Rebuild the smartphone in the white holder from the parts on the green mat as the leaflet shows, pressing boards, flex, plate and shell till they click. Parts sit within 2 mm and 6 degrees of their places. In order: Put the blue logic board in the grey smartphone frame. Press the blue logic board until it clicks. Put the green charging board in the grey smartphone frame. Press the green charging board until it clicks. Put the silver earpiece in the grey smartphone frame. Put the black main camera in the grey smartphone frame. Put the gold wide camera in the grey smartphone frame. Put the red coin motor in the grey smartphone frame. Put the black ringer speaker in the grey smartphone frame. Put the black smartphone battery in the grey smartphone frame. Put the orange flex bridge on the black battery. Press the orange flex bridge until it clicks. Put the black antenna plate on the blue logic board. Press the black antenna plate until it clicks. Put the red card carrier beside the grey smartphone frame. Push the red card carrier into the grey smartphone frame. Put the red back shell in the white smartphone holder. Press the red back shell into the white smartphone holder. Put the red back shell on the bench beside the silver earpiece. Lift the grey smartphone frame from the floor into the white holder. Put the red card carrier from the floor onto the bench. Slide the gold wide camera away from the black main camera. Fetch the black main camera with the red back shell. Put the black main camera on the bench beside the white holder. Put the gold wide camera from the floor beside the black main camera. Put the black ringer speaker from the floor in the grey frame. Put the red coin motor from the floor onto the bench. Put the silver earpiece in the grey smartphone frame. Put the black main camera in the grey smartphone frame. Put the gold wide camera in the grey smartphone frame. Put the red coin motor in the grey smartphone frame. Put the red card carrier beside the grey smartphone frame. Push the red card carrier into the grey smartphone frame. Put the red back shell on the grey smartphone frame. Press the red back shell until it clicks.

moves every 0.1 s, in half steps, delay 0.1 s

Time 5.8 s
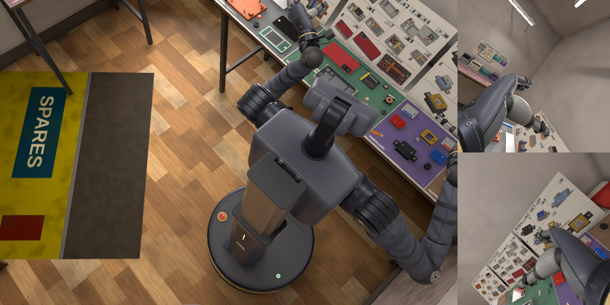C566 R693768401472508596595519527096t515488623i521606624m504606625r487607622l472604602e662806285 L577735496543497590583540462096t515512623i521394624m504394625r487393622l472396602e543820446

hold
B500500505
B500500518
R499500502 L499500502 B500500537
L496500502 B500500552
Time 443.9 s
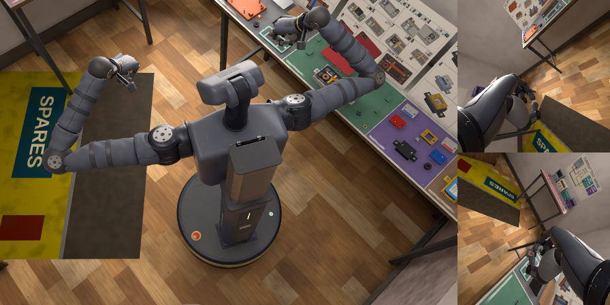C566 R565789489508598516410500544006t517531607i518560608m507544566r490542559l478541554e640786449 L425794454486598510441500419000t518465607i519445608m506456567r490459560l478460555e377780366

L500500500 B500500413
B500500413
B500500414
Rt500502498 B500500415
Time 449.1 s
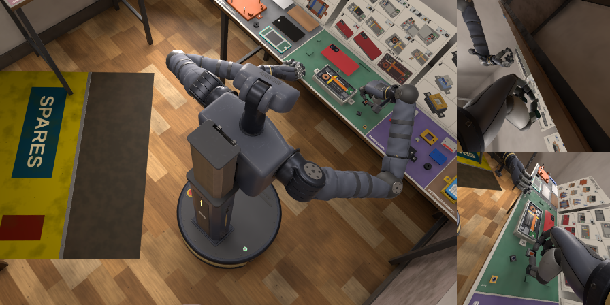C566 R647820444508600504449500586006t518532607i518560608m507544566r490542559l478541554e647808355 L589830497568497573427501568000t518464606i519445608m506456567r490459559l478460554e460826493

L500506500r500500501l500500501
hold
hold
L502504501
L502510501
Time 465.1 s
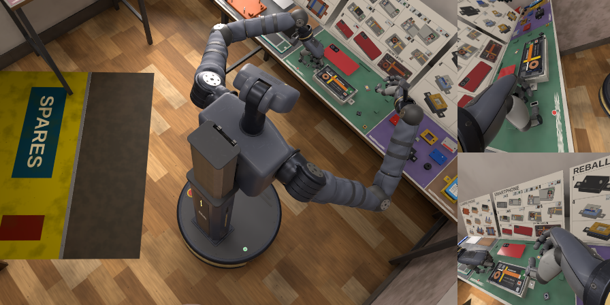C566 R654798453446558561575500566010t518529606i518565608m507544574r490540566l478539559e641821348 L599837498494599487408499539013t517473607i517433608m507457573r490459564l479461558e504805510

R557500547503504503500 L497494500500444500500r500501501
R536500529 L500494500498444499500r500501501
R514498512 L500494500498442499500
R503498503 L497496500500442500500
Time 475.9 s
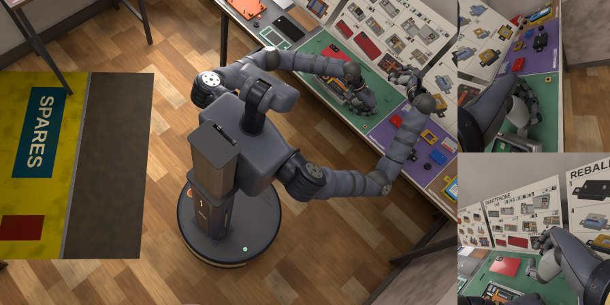C566 R667797463447556564577501564010t518529606i518565608m507544574r490540566l478539559e643818359 L645838441495599488406500533006t518468606i518438608m506456574r490459565l479461559e552806483

hold
Lt500502499i500502499
Lt500500498i500503498m500500497r500500498l500500498
Lt500499499r500500497
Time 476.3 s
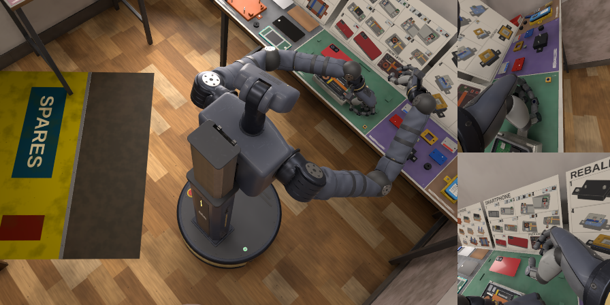C566 R667797463447556564577501564010t518529606i518565608m507544574r490540566l478539559e643818359 L645838441495599488406500533005t517469606i518440608m507456574r490459565l478461559e552806483

Lt500497499i500503499m500500497l501500497
Lm500500497r500500497
Lt500498499m500500497r500500497l501499498
Lm500500497l500499498
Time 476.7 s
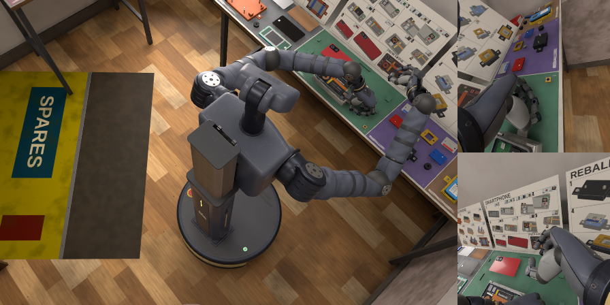C566 R667797463447556564577501564010t518529606i518565608m507544574r490540566l478539559e643818359 L645838441495599488406500533005t518468606i518440608m507456569r490459562l479461556e552806483

Lm500500497r500499498
L500494500
L500482500
L499462502
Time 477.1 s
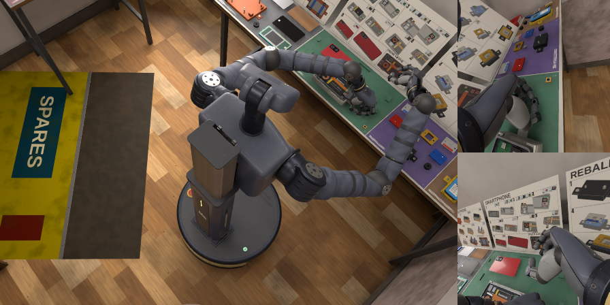C566 R667797463447556564577501564010t518529606i518565608m507544574r490540566l478539559e643818359 L645837441495599488406500533005t518468606i518440608m507456566r490459559l479460555e552806483

L496440505500506500500e506462508
L487434523500512503500
L471440551502518504500
L455460575502522504500
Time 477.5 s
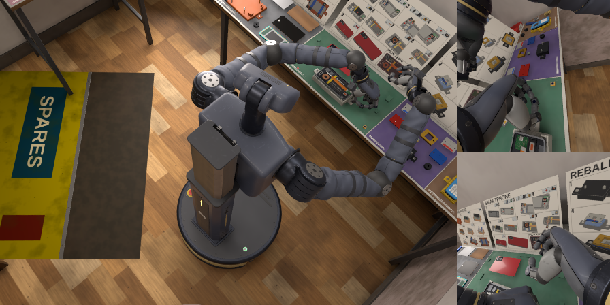C566 R667797463447555564577501564010t518529606i518565608m507544574r490540566l478539559e643818359 L643825444494599488408499539005t518468606i518440608m507456566r490459559l479460554e552799485

L449478588502524504500
R497500503 L448494593503526505500
R500500500 L448498590503526505500
L448500590503524505500
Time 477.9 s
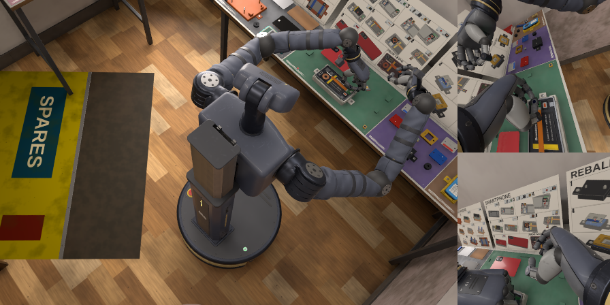C566 R667797464447556564577501564010t518529606i518565608m507544574r490540566l478539559e642818359 L632821463489599492416495555005t518468606i518440608m507456566r490459559l479460554e545797493

L446502591503524505500
L449510588503524505500
L451522582503524505500e476492519
L464534562502520504500
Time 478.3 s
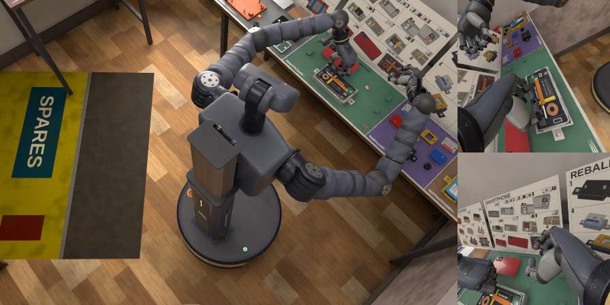C566 R667797464447556564577501564010t518529606i518565608m507544574r490540566l478539559e642818359 L621822482485599496428491569005t518468606i518440608m507456566r490459559l479460554e539796498

L481540534502512501500
L494536510502506501500
L497518503
hold
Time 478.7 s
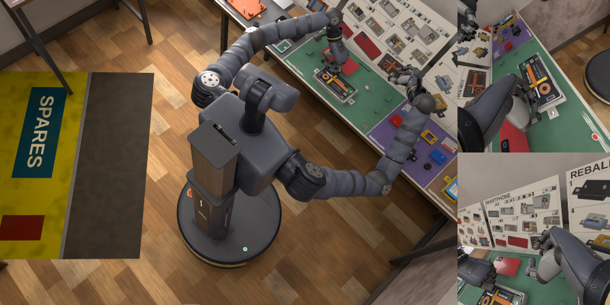C566 R667797464447556564577501564010t518529606i518565608m507544574r490540566l478539559e642818359 L617830489483599499434490574005t518468606i518440608m507456566r490459559l479460554e536798500

hold
hold
L501502498500504500500
L504506498499508502500
hold
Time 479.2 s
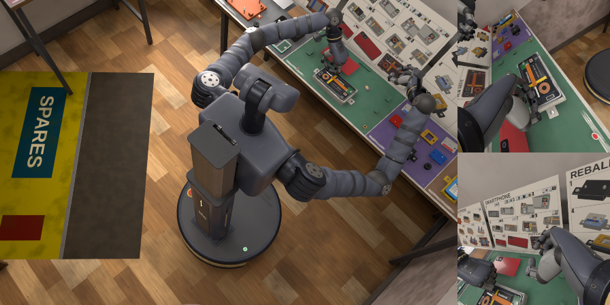C566 R667797464447556564577501564010t518529606i518565608m507544574r490540566l478539559e642818359 L617830489483599499435490575005t518468606i518440608m507456566r490459559l479460554e536798499

L501500498500502500500
hold
hold
L499500502
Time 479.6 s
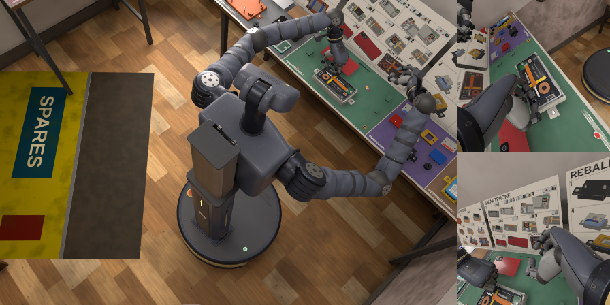C566 R667797464447556564577501564010t518529606i518565608m507544574r490540566l478539559e642818359 L617830489483598499437490577005t518468606i518440608m507456566r490459559l479460554e537798499

L499500502503496500500
hold
hold
hold
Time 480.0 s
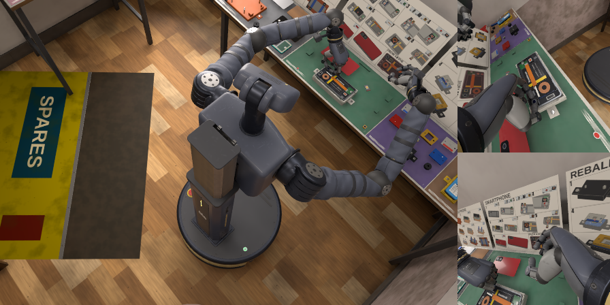C566 R667797464447556564577501564010t518529606i518565608m507544574r490540566l478539559e642818359 L617830489483599500435489575005t518468606i518440608m507456566r490459559l479460554e537798499

Lt500499499i501502499
Lt499500500i500501500
Lt500502500i500498500
Lt500503500i499497500
Lt500503500
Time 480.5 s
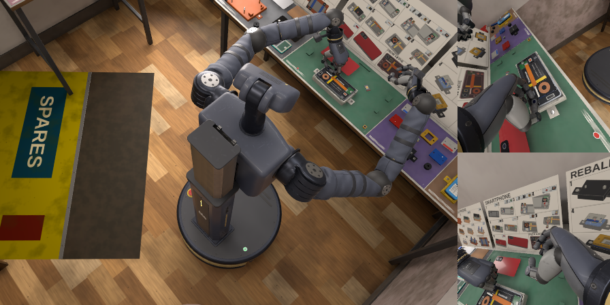C566 R667797464447556564577501564010t518529606i518565608m507544574r490540566l478539559e642818359 L617830489483598500435489575005t517468606i518440608m507456566r490459559l479460554e537798499

hold
hold
hold
R495508488495486496500 L502486504495488503500
R487518475491472489500 L502472510488474508500
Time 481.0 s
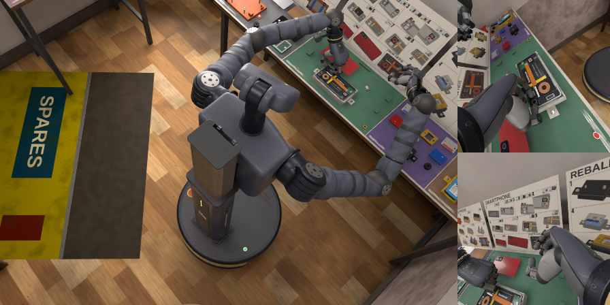C566 R667797464447556564577501564010t518529606i518565608m507544574r490540566l478539559e642818359 L617830489483598500435489575009t517471606i518437608m507456566r490459559l479460554e537798499

R485524466486460482500 L503468521482462511500t500499500i500499500m500500503r500500502l500500502
R482530460483452480500 L503472532478452513500m500500505r500502503
R479532457484448478500 L504474538474446512500m500500506r500502503
R477532456487448475500 L504474538472444510500m500500505r500501503l500500502
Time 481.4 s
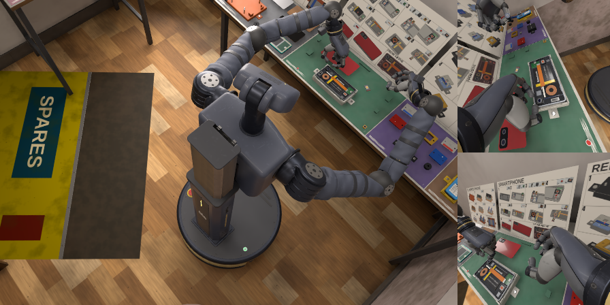C566 R663803456439567542557500582010t518529606i518565608m507544574r490540566l478539559e644815358 L618824493478596483418492557009t518470606i518436608m507456569r491459561l478460556e536796500

R477532456488448474500 L502476540472446507500
R477532456491448474500 L501478538472446505500r500500502e467504519
R476534458494448473500 L500480540472446502500r500500502l500500501
R475534456497448470500 L500480540472446499500l501501502
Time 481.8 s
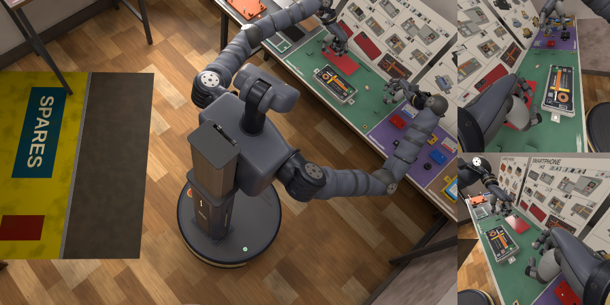C566 R659811445442581513522500598010t518529606i518565608m507544574r490540566l478539559e645812358 L619819500485588455402494521009t518470606i518436608m507456574r491460564l478460558e531796503

R473532455500450470500 L499478537471444496500
R474534453501450472500 L498480536471444493500l500501501
R476538455504448474500 L496480534474446490500
R476540458507448474500 L495480536474446487500
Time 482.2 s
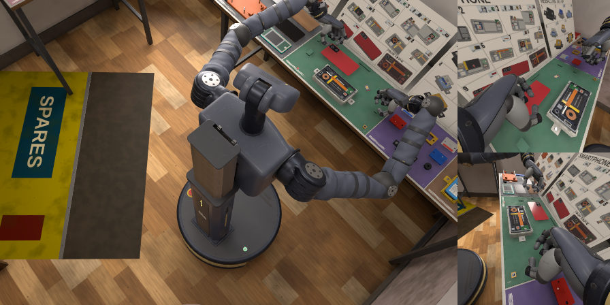C566 R654818435460592493484500599010t518529606i518565608m507544574r490540566l478539559e645813355 L620814507510576436402497481009t518470606i518436608m507456574r491460566l479461560e520801507

R478546462510450474500 L496480534475444486500e431524511
R479548466511452475500 L496482531476446484500e435518510
R486546477510458482500 L499484526482454484500
R493538486508468488500 L498488520486464488500
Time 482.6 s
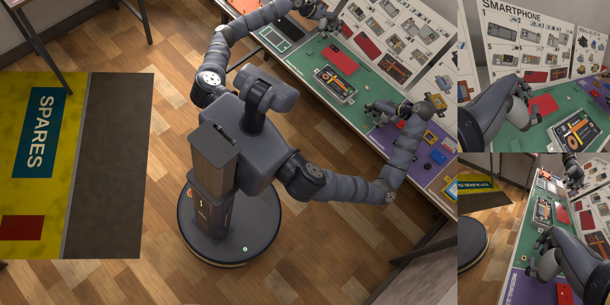C566 R650828426482598489449500586010t518529606i518565608m507544574r490540566l478539559e644817350 L620809515544561434417499444009t518470606i518436608m507456574r491460566l478461560e506806509

R497522495505484494500 L499494510492480493500
L500498503
hold
R502500501500500500500
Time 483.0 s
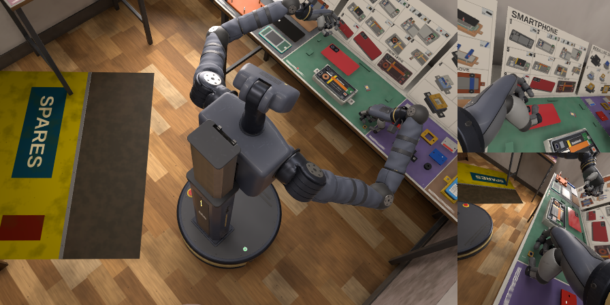C566 R649834425490599491437500578010t518529606i518565608m507544574r490540566l478539559e643819348 L621807518558554439427500431009t518470606i518436608m507456574r491460566l478461560e501808509

hold
hold
R495506503500496500500
R491516508500492500500
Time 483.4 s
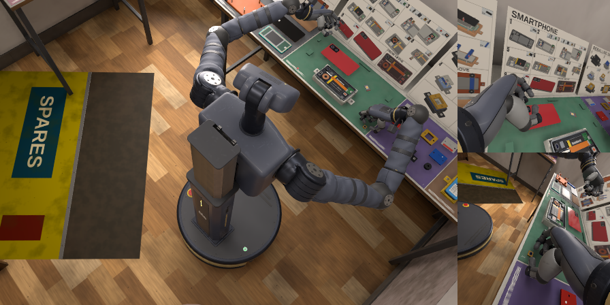C566 R649834425490599491437500578010t518529606i518565608m507544574r490540566l478539559e643819348 L621807518558555439427500431009t518470606i518436608m507456574r491460566l478461560e501808509

R493520508
R497518503
R500510500
hold
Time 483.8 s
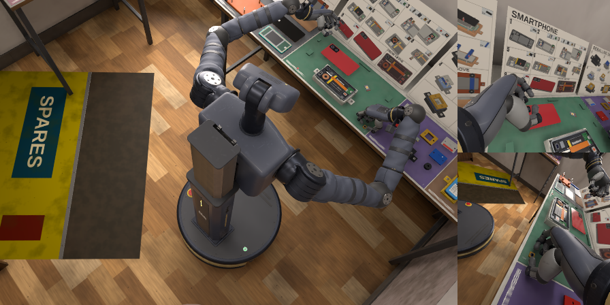C566 R648837426490599491434500575010t518529606i518565608m507544574r490540566l478539559e642820349 L621807518558555439427500431009t518470606i518436608m507456574r491460566l478461560e501808509

hold
hold
Rt500505500i501494500
hold
Ri501494500
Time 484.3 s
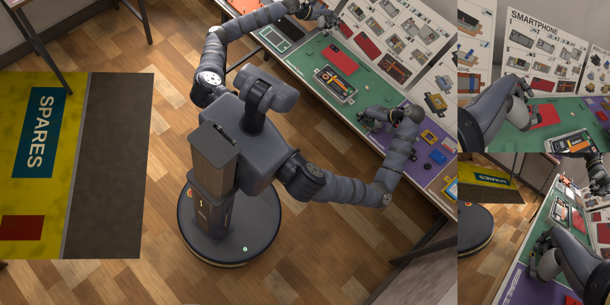C566 R648838426490599491434500575006t518532607i518562608m507544574r490540566l478539559e642820349 L621807518558555439427500431009t518470606i518436608m507456574r491460566l478461560e501808509

hold
Rt500501500
Rt500498499i500498499
Rt500500499i500496498m500500498r500501498l501501498
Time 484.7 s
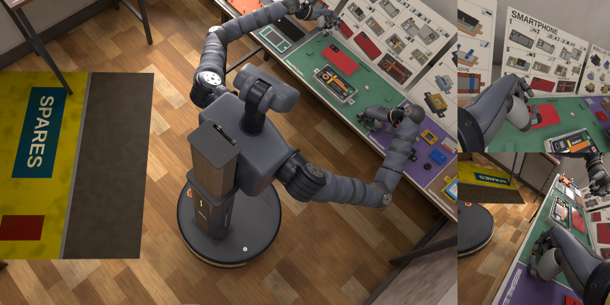C566 R648838426490599491434500575002t518534607i519558609m507544574r490540566l478539559e642820349 L621807518558555439427500431009t518470606i518436608m507456574r491460566l478461560e501808509

Rt500500499m500500497r500500497
Rt500503499i501496499m500500497l501500497
Rm500500497r500500497l500500498
Rm500500497r500500497l500500498
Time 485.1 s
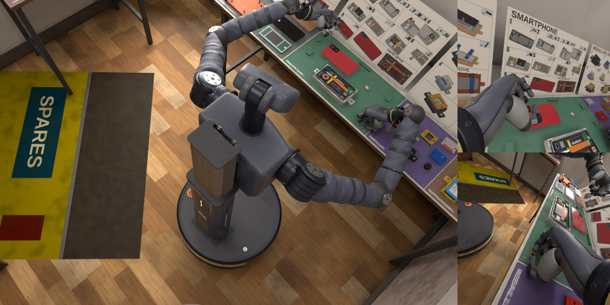C566 R648838426490599491434500575002t518533607i519557608m507544571r491540564l479539557e642820349 L621807518558555439427500431009t518470606i518436608m507456574r491460566l478461560e501808509

Ri500496498m500500497l500501498
Rm500500497r499501498
R500494500
R500484500
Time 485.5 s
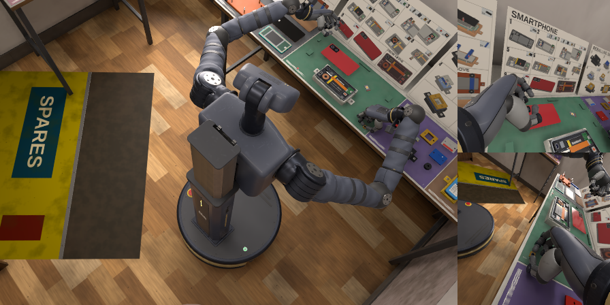C566 R648837426490599491434500575002t518533607i518557609m507544567r490540561l479540555e642820349 L621807518558555439427500431009t518470606i518436608m507456574r491460566l478461560e501808509

R499464502r500501498l500500499
R497442503502500501500e517464505
R489434522e521454516
R476440551502500501500e513464546
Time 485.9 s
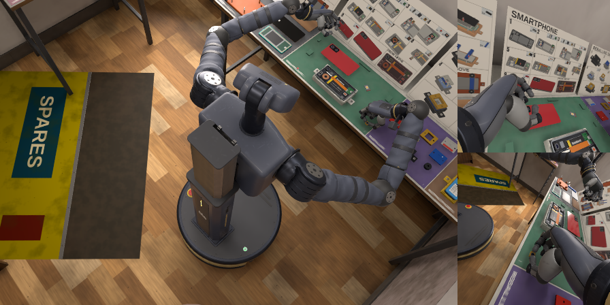C566 R648828427490599491434500575002t518533607i518557609m507544566r490541559l478540554e644817350 L621807518558555439427500431009t518470606i518436608m507456574r491460566l478461560e501808509

R464456577503502503500e502480571
R458476591e494488577
R455492594502502501500
R455500594503502503500
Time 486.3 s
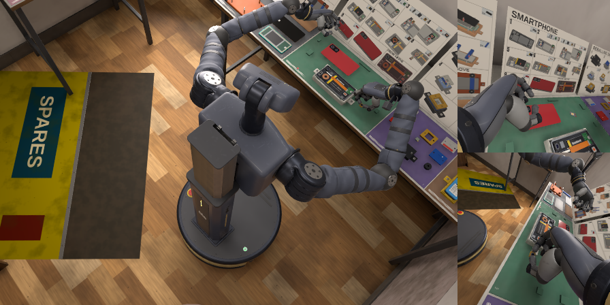C566 R640821444488599492435498576002t518533607i518557609m507544566r490541559l478540554e645811363 L621807518558555439427500431009t518470606i518436608m507456574r491460566l478461560e501807509

R456500595
R456500595504502501500
R455500594
R455502594504502501500
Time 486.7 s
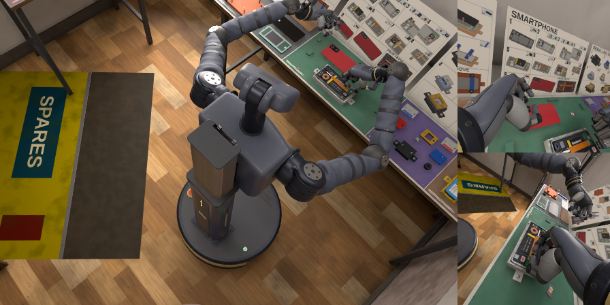C566 R631821464486599494436496577002t518533607i518557609m507544566r490541559l478540554e640809380 L621807518558555439427500431009t518470606i518436608m507456574r491460566l478461560e501807509

R458508591503504503500
R460522585
R470534564503502500500
R484540534
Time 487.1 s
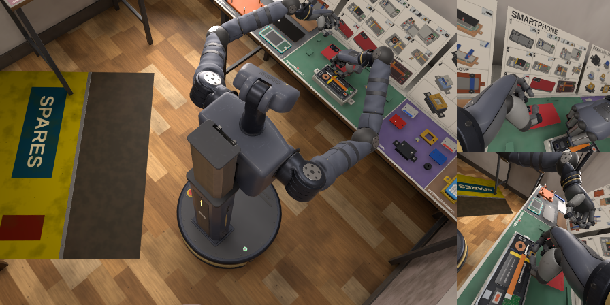C566 R621824483485599495437494578002t518533607i518557609m507544566r490541559l478540554e633806395 L621807518558555439427500431009t518470606i518436608m507456574r491460566l478461560e501807509

R496536510
hold
R500504500
hold
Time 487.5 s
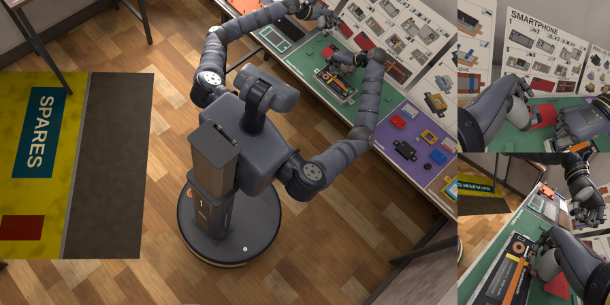C566 R620829486485599496437494578002t518533607i518557609m507544566r490541559l478540554e630808398 L621807518558555439427500431009t518470606i518436608m507456574r491460566l478461560e501807509

L499500502
R500502500502498501500
R500506500502494501500
R498506499 L501500498
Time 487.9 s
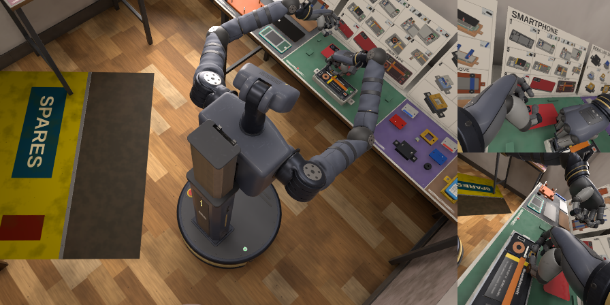C566 R620830486485599497437493577002t518533607i518557609m507544566r490541559l478540554e630808398 L621807518558555439427500431009t518470606i518436608m507456574r491460566l478461560e501807509

hold
hold
hold
hold
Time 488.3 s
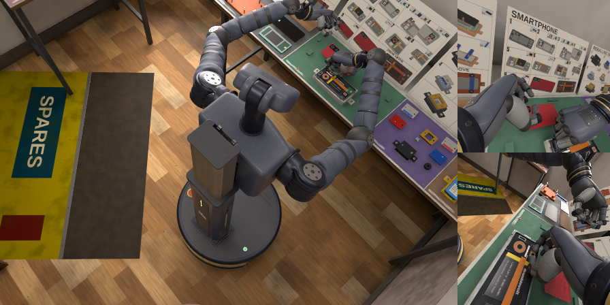C566 R620830486485599497435493576002t518533607i518557609m507544566r490541559l478540554e630808398 L621807518558555439427500431009t518470606i518436608m507456574r491460566l478461560e501808509

R501500498500502500500
hold
hold
hold
Ri501497498
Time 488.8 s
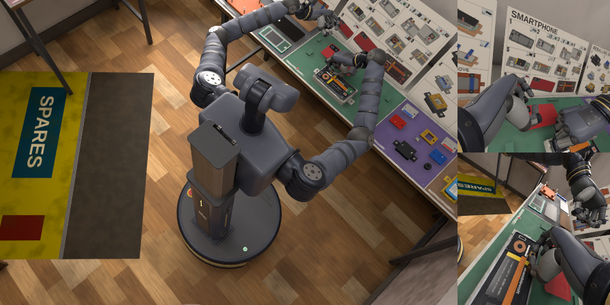C566 R620830485485599497436493577002t518533607i518557609m507544566r490541559l478540554e630809398 L621807518558555439427500431009t518470606i518436608m507456574r491460566l478461560e501808509

Rt500501499i500499499
Rt500499500i500501500
Rt500497500i500502500
Ri500503500
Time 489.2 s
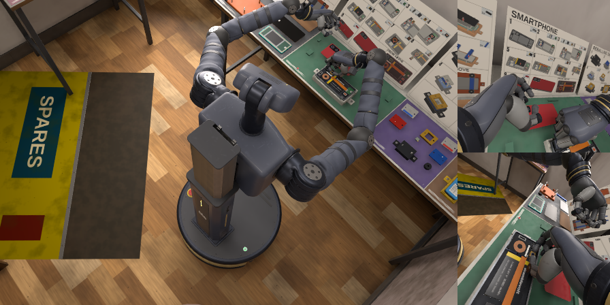C566 R620830486485599497436493577002t518533607i518557609m507544566r490541559l478540554e630809398 L621807518558555439427500431009t518470606i518436608m507456574r491460566l478461560e501808509

Rt500499500i499504500m500500503r500500502l500500502
Rt500501500
hold
Rt500501500r500499501l500499501
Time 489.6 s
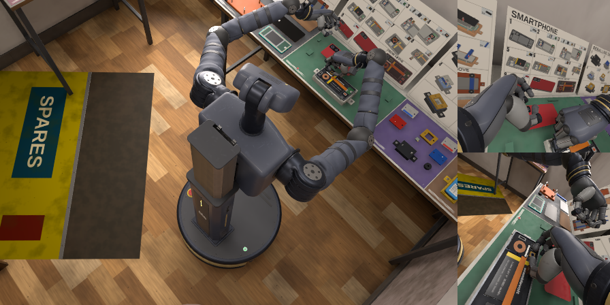C566 R620830486485599497436493577006t518531607i518561609m507544568r490541560l478540555e630809398 L621807518558555439427500431009t518470606i518436608m507456574r491460566l478461560e501808509

hold
hold
R508484494496510505500 L484508488509510508500t500498500i500502499
R518468486492524509500 L465516477518522516500t500496499i501505498m500500498r499499498l501500498
R532462475488538514500m500500502r500500502l501500501 L450524466527532521500t500499500i500502499m500500501r500499500l501500500
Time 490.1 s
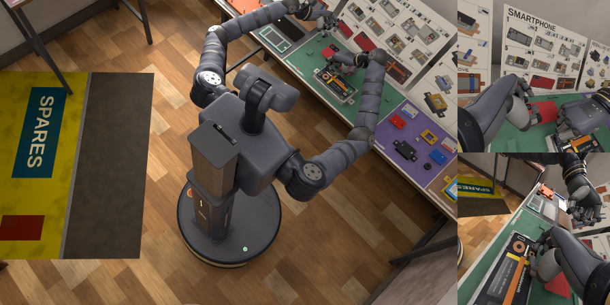C566 R621828485482598496440493580006t518532607i518562609m507544569r490540561l478539556e630808397 L618809516552559439424500435008t518469606i518437608m507456574r491460566l478461560e501807509

R545468465486548519500m500500504l501500502 L442530457534540522500i500499500r500500501
R554474457487552523500r500500502e535508443 L439532454538542523500l500500501
R557478454490552526500i500500499m499500502r500500502l500500502 L439532454540542522500
R555478453492552527500m499500502r500500502 L439534454542540519500
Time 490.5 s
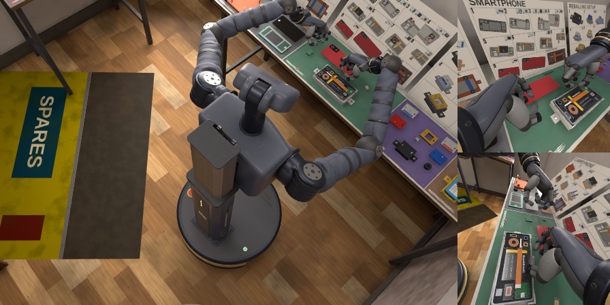C566 R631822477466594496473495596006t518532607i518562609m507544573r490540564l479539558e636809389 L605816508525581446409500459007t518469606i518437607m507456574r490460566l479461560e496804511

R552478453495554527500r500500502 L439538454543540514500
R552478453497554527500m500500501l501500501 L442546457542542510500
R554480451499552528500 L448554462542540507500
R555482450502552528500t499501500i500499500 L466554472536532505500
